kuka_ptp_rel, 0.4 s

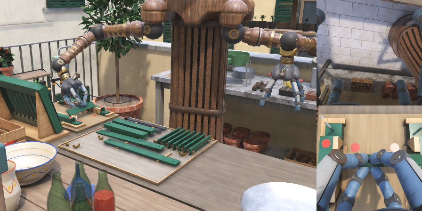R joints 106 86 -114 101 123 -67 39, 408 -566 85, 13 61 -78, 55 -70 -46, 12, tips 0 -16 178, 15 -1 177, -1 16 177, -15 2 178. L joints 105 81 -83 130 87 -101 154, 396 548 244, 0 0 -100, 63 -77 -1, 195, tips 0 110 179, 110 0 179, 0 -110 179, -110 0 179. Torso joints 398. Base. Camera 2085 582 728, -89 -35 -31, -37 93 1

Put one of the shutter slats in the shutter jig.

R: PTP_REL {A1 -0.27, A2 -0.39, A3 -2.57, A4 1.66, A5 -0.93, A6 4.50, A7 0.40}
R: GRIP(0.0)
L: PTP_REL {A1 -0.08, A2 0.00, A3 -0.04, A4 -0.05, A5 -0.03, A6 0.00, A7 0.03}
